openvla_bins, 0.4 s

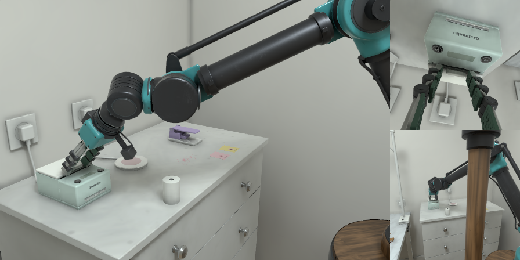R -286 81 860, -57 59 57, -52 27 -81, 47. Camera 439, 1 -95 -32

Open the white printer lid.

128 128 127 128 127 130 72
